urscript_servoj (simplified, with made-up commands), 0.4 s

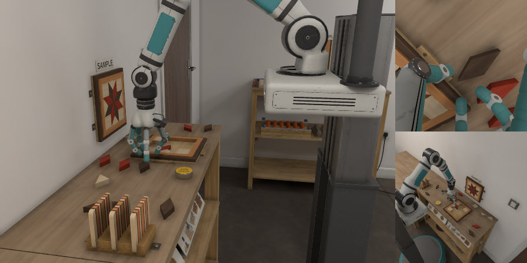R joints -4 44 110 -1 26 6, 545 29 56, 0 -1 -100, 100 -4 0, 44, tips 0 -30 147, 112 -36 129, 18 24 146, -17 24 147, -112 -36 131. Torso joints 844. Base. Camera 185 1080 465, 17 -94 -30, -98 -18 0
servoj([-0.0618, 0.7740, 1.9211, -0.0163, 0.4466, 0.1117])
rq_move(184)
set_thumb([0.000, -0.030, 0.147])
set_index([0.112, -0.036, 0.129])
set_middle([0.018, 0.024, 0.146])
set_ring([-0.017, 0.024, 0.147])
set_little([-0.112, -0.036, 0.131])
set_torso([0.844])
set_base([0.000, 0.000, 0.0000])

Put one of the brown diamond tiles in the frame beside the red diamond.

servoj([-0.1206, 0.8081, 1.8849, -0.0026, 0.4480, 0.0698])
set_ring([-0.018, 0.024, 0.146])
set_little([-0.113, -0.036, 0.129])
